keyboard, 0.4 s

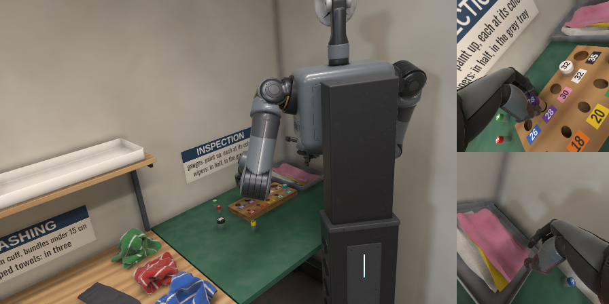R 323 658 1522, -6 99 10, 56 -5 83, 11, tips 17 27 124, 25 66 125, 6 43 74, -13 40 67. L -3 700 1361, 0 100 0, 31 0 -95, 19, tips 17 -28 123, 25 -63 125, 6 -64 125, -14 -43 56. Base. Camera 770, -4 34 94, 99 13 0

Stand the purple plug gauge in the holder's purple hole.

L> a1 f5 j1 x15
